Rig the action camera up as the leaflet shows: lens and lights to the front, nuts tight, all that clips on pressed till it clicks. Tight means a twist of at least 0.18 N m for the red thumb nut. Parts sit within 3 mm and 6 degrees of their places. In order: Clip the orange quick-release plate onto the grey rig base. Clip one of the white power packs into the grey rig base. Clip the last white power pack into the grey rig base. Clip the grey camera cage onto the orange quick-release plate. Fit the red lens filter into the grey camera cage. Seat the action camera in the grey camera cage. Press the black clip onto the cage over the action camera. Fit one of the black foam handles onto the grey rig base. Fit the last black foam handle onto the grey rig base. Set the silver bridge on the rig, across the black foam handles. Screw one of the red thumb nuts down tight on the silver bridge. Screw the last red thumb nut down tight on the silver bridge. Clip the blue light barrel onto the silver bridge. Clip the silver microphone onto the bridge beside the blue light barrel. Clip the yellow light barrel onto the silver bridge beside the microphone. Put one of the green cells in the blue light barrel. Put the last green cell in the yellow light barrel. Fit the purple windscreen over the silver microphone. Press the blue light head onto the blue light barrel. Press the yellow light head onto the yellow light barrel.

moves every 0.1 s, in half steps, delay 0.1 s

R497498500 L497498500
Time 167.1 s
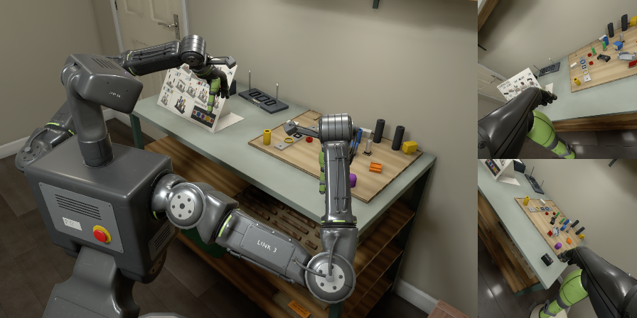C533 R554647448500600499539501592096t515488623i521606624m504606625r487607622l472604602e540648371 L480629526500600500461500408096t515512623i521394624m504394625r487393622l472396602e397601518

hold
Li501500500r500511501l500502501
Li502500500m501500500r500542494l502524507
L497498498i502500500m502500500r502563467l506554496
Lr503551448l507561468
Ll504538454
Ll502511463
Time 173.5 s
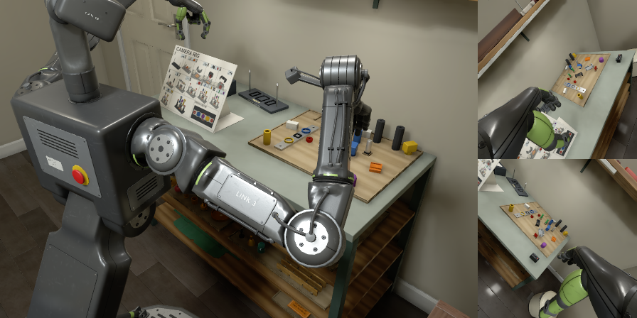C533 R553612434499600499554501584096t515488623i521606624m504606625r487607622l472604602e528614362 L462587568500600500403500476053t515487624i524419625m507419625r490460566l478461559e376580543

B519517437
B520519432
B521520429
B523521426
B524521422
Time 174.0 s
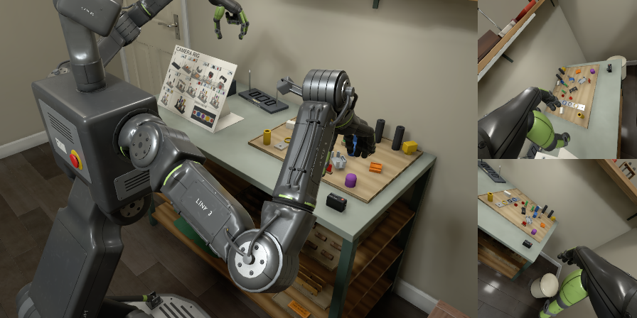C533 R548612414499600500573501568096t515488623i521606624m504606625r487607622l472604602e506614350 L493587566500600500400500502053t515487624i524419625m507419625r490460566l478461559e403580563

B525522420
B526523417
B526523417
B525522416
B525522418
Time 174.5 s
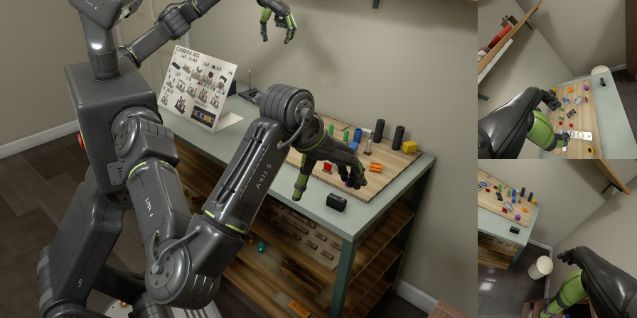C533 R535612392499600500591501542096t515488623i521606624m504606625r487607622l472604602e476614344 L530587554500600500405500532053t515487624i524419625m507419625r490460566l478461559e443580578

B525522418
B525522420
B524522422
B523521424
B522520427
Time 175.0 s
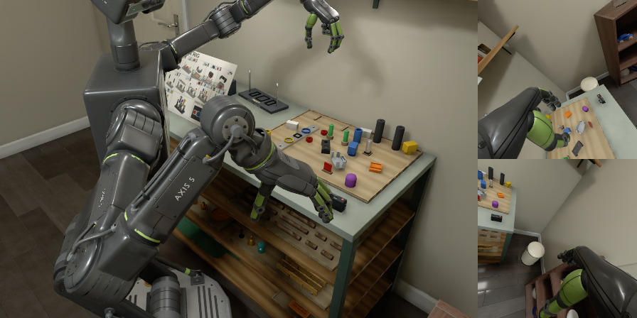C533 R516612375499600500599501512096t515488623i521606624m504606625r487607622l472604602e445614347 L561587531500600500420500560053t515487624i524419625m507419625r490460566l478461559e485580580

B521519433
B519518437
B518516441
B516515446
B514513453
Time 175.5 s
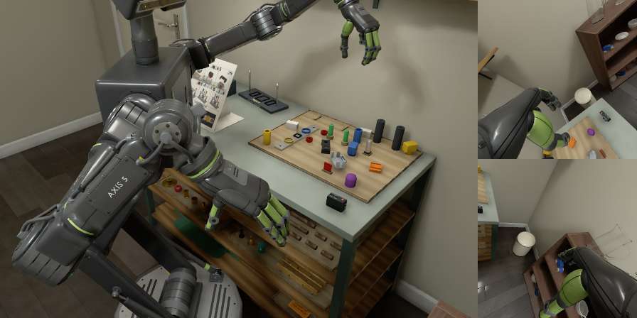C533 R498612366499600500599501488096t515488623i521606624m504606625r487607622l472604602e421614357 L579587506500600500437500577053t515487624i524419625m507419625r490460566l478461559e519580572

B512512460
B510510466
B508508472
B506506480
B504504487
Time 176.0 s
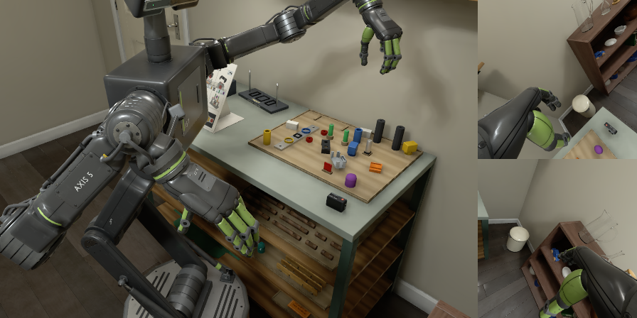C533 R487612363499600500597501475096t515488623i521606624m504606625r487607622l472604602e409614365 L586587491500600500448500585053t515487624i524419625m507419625r490460566l478461559e537580564

hold
hold
hold
hold
hold
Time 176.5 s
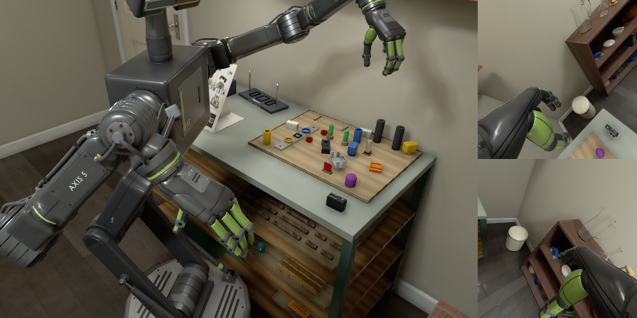C533 R486612362499600500596501473096t515488623i521606624m504606625r487607622l472604602e407614367 L587587489500600500449500586053t515487624i524419625m507419625r490460566l478461559e540580562

L509524511500496500500
L519552521500490500500
L527580536500484500500
L531600548500480500500
L533612555499478501500
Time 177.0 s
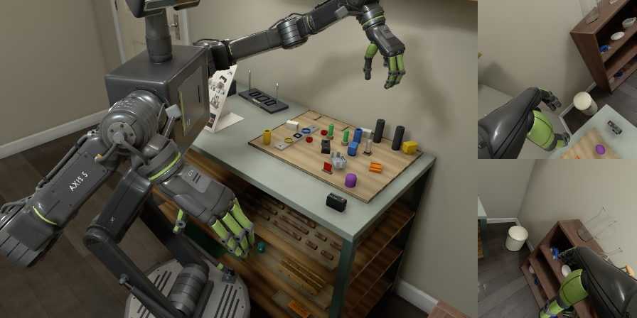C533 R486612362499600500596501473096t515488623i521606624m504606625r487607622l472604602e407614367 L592601494500600501441500581053t515487624i524419625m507419625r490460566l478461559e540586567

L532614557500478500500e485552554
L532614557500478500500
L533614555500478500500
L534618554500478500500
L537616554499478499500
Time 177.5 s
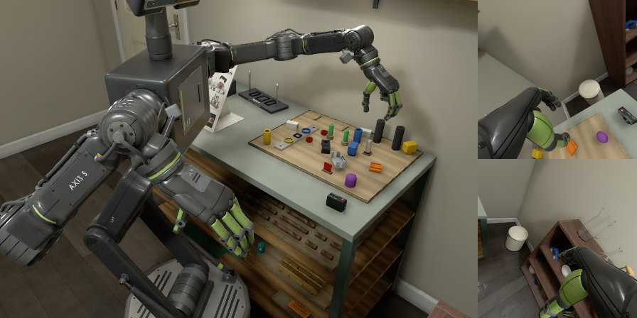C533 R486612362499600500596501473096t515488623i521606624m504606625r487607622l472604602e407614367 L601633509499600501426499567053t515487624i524419625m507419625r490460566l478461559e537601580

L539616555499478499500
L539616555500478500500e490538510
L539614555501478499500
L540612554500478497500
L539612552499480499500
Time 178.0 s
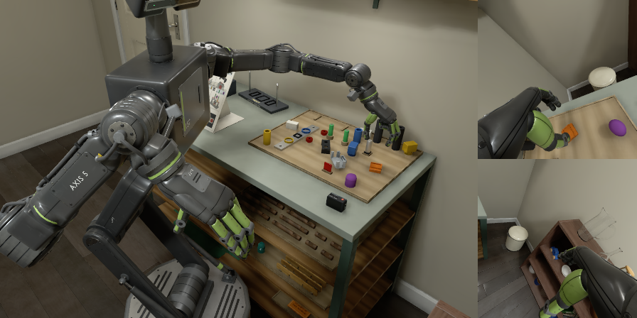C533 R486612363499600500596501473096t515488623i521606624m504606625r487607622l472604602e407614367 L612665523500600500413500550054t515487624i524419625m507419625r490460566l478461559e533614584

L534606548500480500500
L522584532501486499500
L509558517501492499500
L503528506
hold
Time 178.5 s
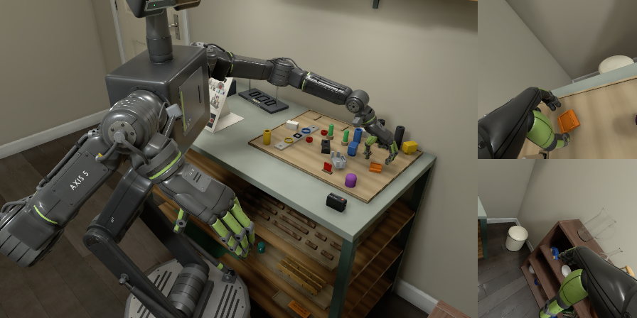C533 R486612363499600500596501473096t515488623i521606624m504606625r487607622l472604602e407614367 L619688532499600500408499538054t515487624i524419625m507419625r490460566l478461559e533624580

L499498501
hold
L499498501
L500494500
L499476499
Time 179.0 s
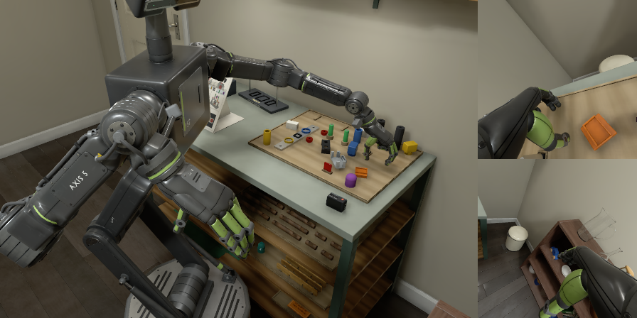C533 R486612363499600500596501473096t515488623i521606624m504606625r487607622l472604602e407614367 L619688532500600500408500538054t515487624i524419625m507419625r490460566l478461559e533625580

L498456496e504474507
L497438483e507468504
L493432469
L493442466
L495460473
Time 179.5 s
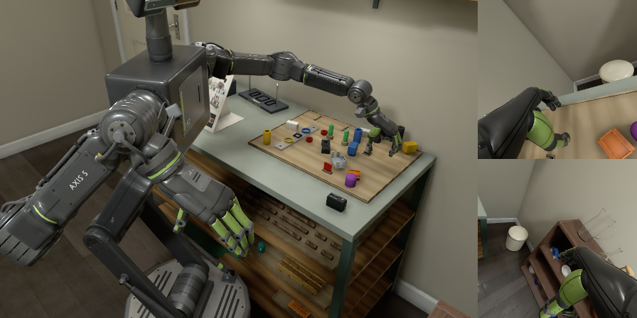C533 R486612363499600500596501473096t515488623i521606624m504606625r487607622l472604602e407614367 L618675527500600500408500538054t515487624i524419625m507419625r490460566l478461559e534619581

L497478486
hold
hold
hold
L500498503499500499500 B497501500
B491504500
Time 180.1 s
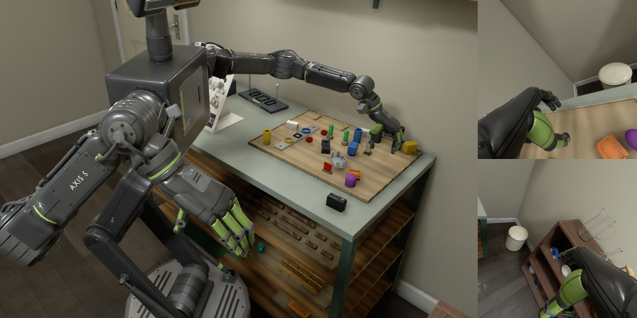C533 R486612363499600500596501473096t515488623i521606624m504606625r487607622l472604602e407614367 L618671524500600500408500538054t515487624i524419625m507419625r490460566l478461559e535617580

B486506500
B489504500
B492503500
B489504500
B487505500
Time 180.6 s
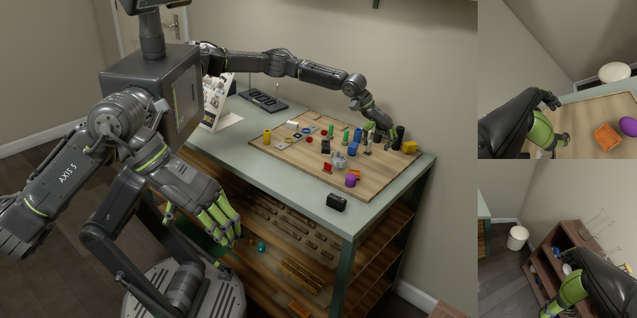C533 R480612367500600500596500473096t515488623i521606624m504606625r487607622l472604602e403614370 L613671529501600500408501538054t515487624i524419625m507419625r490460566l478461559e530617583

B491503500
B492503500
B488505500
B487505500
B493503500
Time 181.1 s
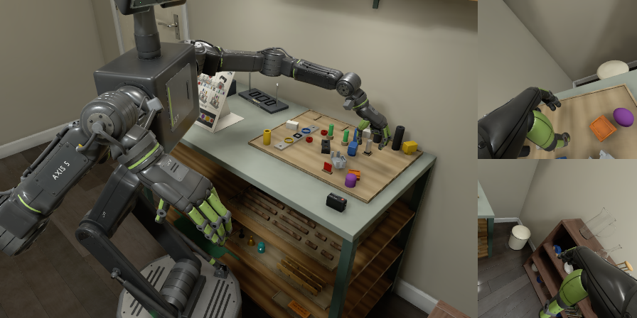C533 R477613369499600501596501473096t515488623i521606624m504606625r487607622l472604602e398614374 L609672531500600500408500538054t515487624i524419625m507419625r490460566l478461559e525617587

hold
hold
hold
hold
hold
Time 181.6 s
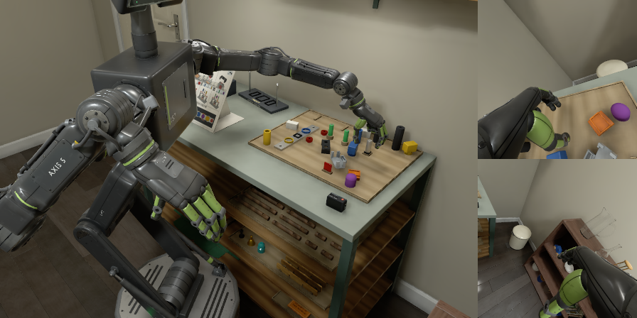C533 R475612371499600500596501473096t515488623i521606624m504606625r487607622l472604602e396614375 L608672533500600500408500538054t515487624i524419625m507419625r490460566l478461559e524617588

hold
hold
hold
hold
L501516490500496500500
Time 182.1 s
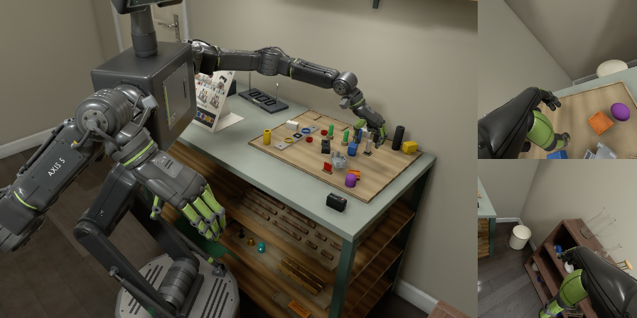C533 R475612371499600500596501473096t515488623i521606624m504606625r487607622l472604602e396614375 L607671533500600500408500538054t515487624i524419625m507419625r490460566l478461559e524617588

L499534477501490501500
L496552469500486500500
L495560468500484500500
L492554476500488500500
L494538489499492499500
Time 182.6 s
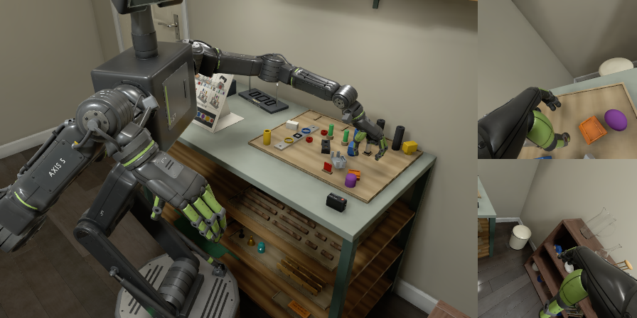C533 R475612371499600500596501473096t515488623i521606624m504606625r487607622l472604602e396614375 L607682527499600500404499529054t515487624i524419625m507419625r490460566l478461559e525622582

L497520497
hold
hold
hold
hold
L497478503
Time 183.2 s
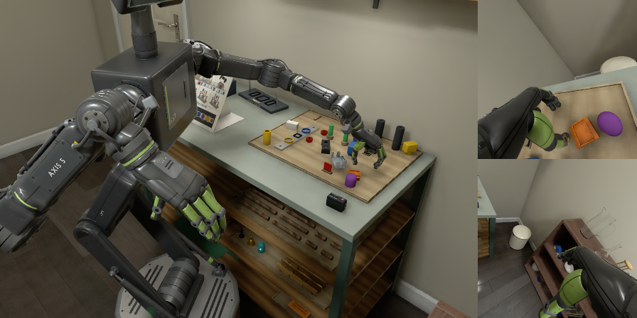C533 R475612371499600500596501473096t515488623i521606624m504606625r487607622l472604602e396614375 L606688525500600500403500526054t515487624i524419625m507419625r490460566l478461559e525625580

L490462499
L467474488501500499500
L444502481e492496523
L450520483e492506514
L474524492
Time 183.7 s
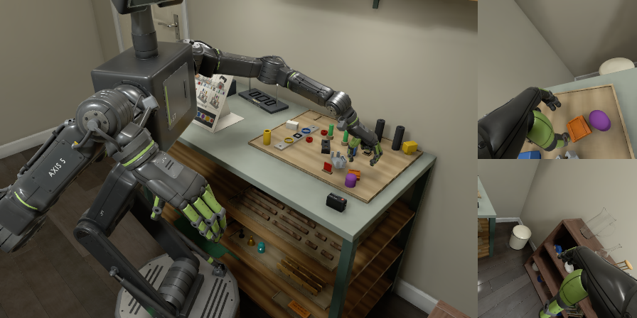C533 R475612371499600500596501473096t515488623i521606624m504606625r487607622l472604602e396614375 L600684522501600500403500526054t515487624i524419625m507419625r490460566l478461559e524623584

L490518499
L497506500
hold
hold
L497510503
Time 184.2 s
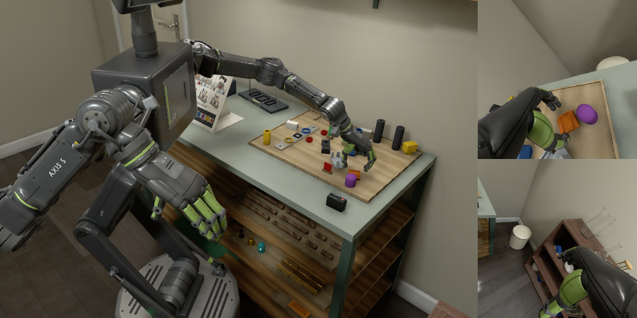C533 R475612371499600500596501473096t515488623i521606624m504606625r487607622l472604602e396614375 L597688521500600500403500526054t515487624i524419625m507419625r490460566l478461559e523625585

L497524503499502501500
L497528503
L499522501t500494500i500506500m500506500
L499514501t500488500i500512500m500512500
Lt500488500i500512500m500512500
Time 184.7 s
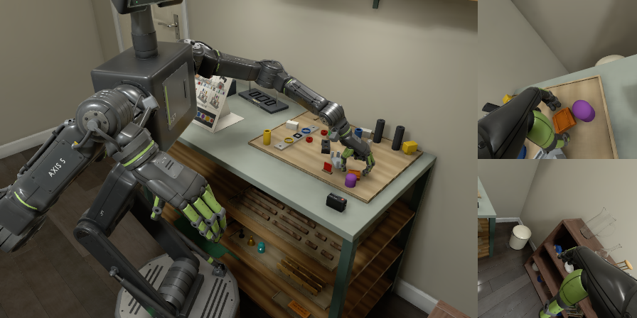C533 R475612371499600500596501473096t515488623i521606624m504606625r487607622l472604602e396614375 L596693521499600500404499527052t515486624i524420625m507420625r490460566l478461559e523628584

Lt500493500
Lt501490498i499504499m500504498r500500499
Lt503474492i499510497m499510496r500500497l501499498
Lt504461484i498517494m499516492
Lt504462485i498519494m499518493r500500497l501499497
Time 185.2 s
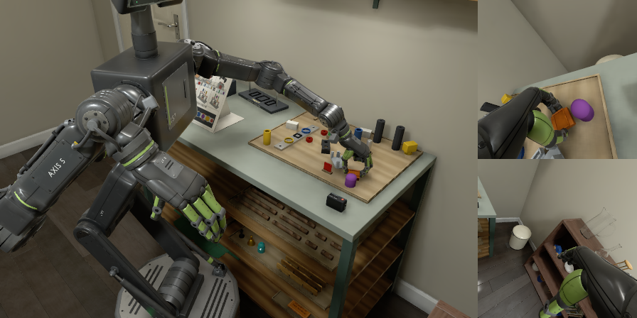C533 R475612371499600500596501473096t515488623i521606624m504606625r487607622l472604602e396614375 L596694521499600500404500527035t515478624i523428625m507428625r490460565l478461559e523628583

L499492501t504462485i498523494m499521492r500500497
L497468503l500500498
L496440507499498499500r500500497l500500498
L488414527499492499500
L476404555500482500500i497520494m499519493r500500497l500499498e486452556
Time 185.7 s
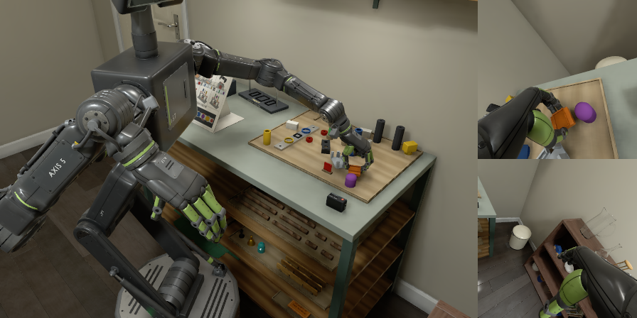C533 R475612371499600500596501473096t515488623i521606624m504606625r487607622l472604602e396614375 L596687521500600500404500526033t515477624i524429626m506429625r490460561l479460555e523626585

L463424586500464500500t503463486l500499498
L451454611499450501500t503464486i497519494m500518493r500499497l500499498
L446474622500446503500t503465487m500518494l500499498
L446482625501446501500
L446486625500446500500r499499499
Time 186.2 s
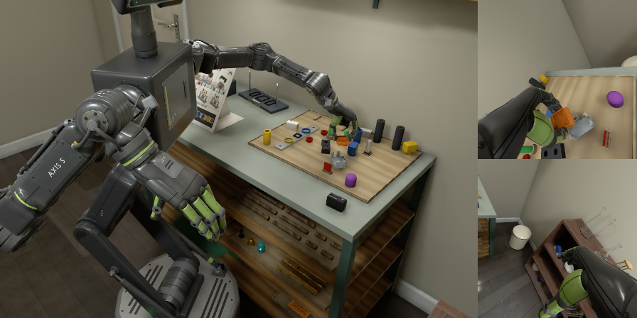C533 R475612371499600500596501473096t515488623i521606624m504606625r487607622l472604602e396614375 L586670545500600499400500492033t515477624i523429625m507429625r491459557l478459552e514617604

L445486624499448501500
L444484625500446503500
L444484625501446501500
L443484625501446501500
L445484624501446501500
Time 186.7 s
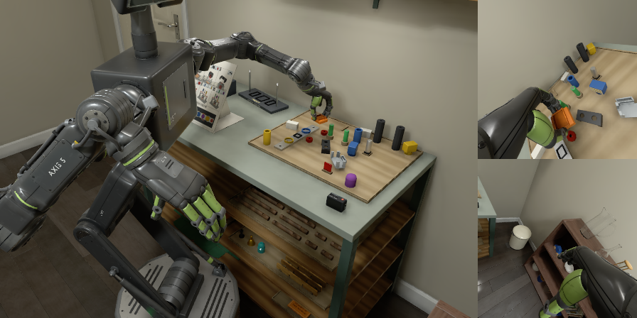C533 R475612371499600500596501473096t515488623i521606624m504606625r487607622l472604602e396614375 L571666578501600499417500445033t515477624i523429625m507429625r490458556l478458551e497611620

L445484624501446501500
L445484624499448501500
L446482622499448501500
L445482624501448501500
L445484624501448501500
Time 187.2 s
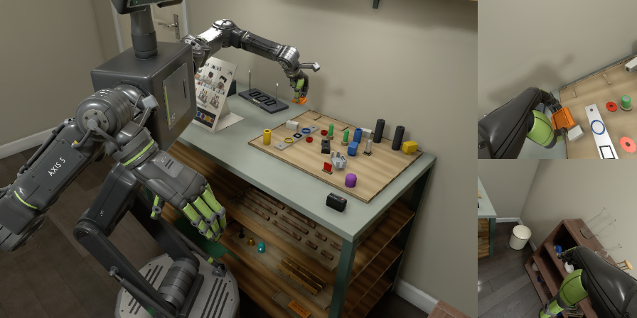C533 R475612371499600500596501473096t515488623i521606624m504606625r487607622l472604602e396614375 L557662612500600499454499411033t515477624i523429625m507429625r490458556l478458551e479602629

L446484622500448500500
L446482619500448500500e462486508
L446482619501448501500e466496507
L446482619501448501500t503466488i499518495m499517494r500499499e477496504
L446484622501446501500
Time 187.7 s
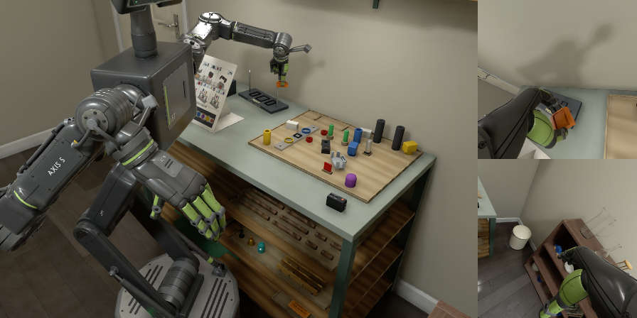C533 R474612371499600500596501473096t515488623i521606624m504606625r487607622l472604602e396614375 L542658645500600499502499400033t515477624i523429625m507429625r490458556l478458551e467596632

L446488619500446500500
L447494615500448500500
L455516601501454501500
L467544576501464501500
L482566546503480500500
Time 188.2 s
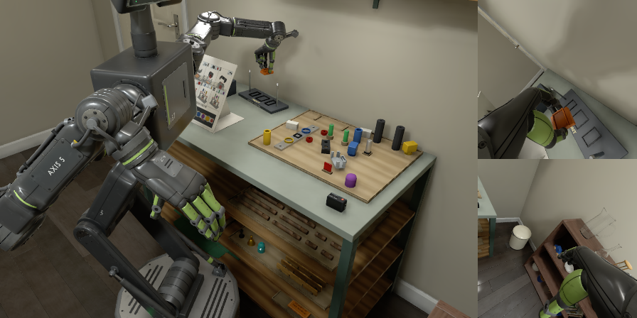C533 R474612371499600500596501473096t515488623i521606624m504606625r487607622l472604602e396614375 L528657677500600499549499413033t515477624i524429625m506429625r490457556l478458551e468596632

L492578520
L497584506
L500584500
L501572499
L501556499
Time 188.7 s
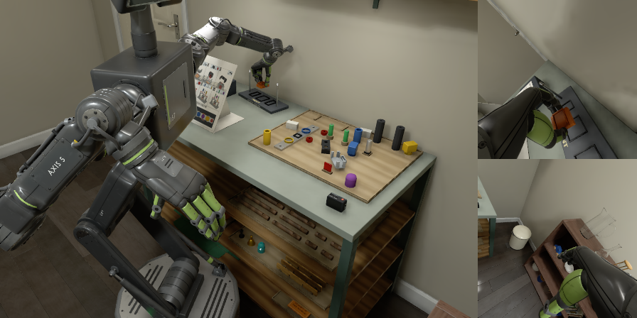C533 R474612371499600500596501473096t515488623i521606624m504606625r487607622l472604602e396614375 L525679684500600500556500417033t515477624i524429625m506429625r490457556l478458551e476601630

L501530499
hold
hold
hold
hold
